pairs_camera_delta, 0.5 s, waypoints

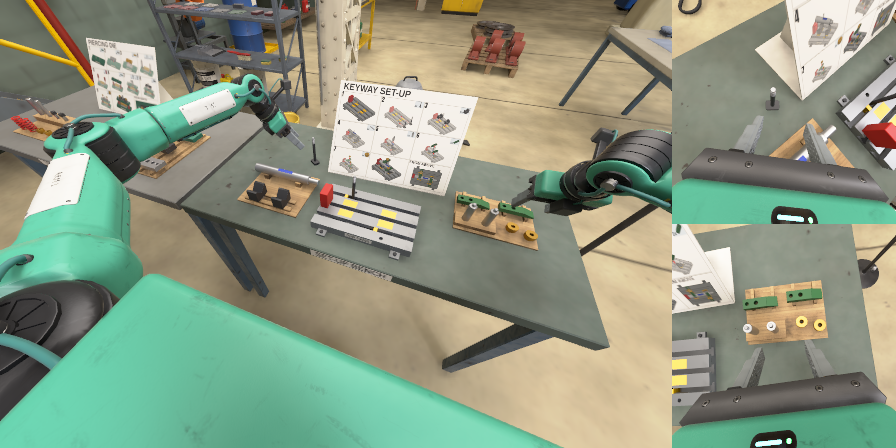R 456 -44 539, 14 20 97, 96 22 -19, 60. L -131 -285 793, 53 37 76, 36 72 -60, 60. Base. Camera 564, 0 -63 -78

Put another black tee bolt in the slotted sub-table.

R: position x=+0 y=+0 z=+0 | L: position x=+12 y=-21 z=+28 rotation rx=+0.4 ry=-0.3 rz=-0.3 | base forward=+0 left=+0 turn_left=+0.0
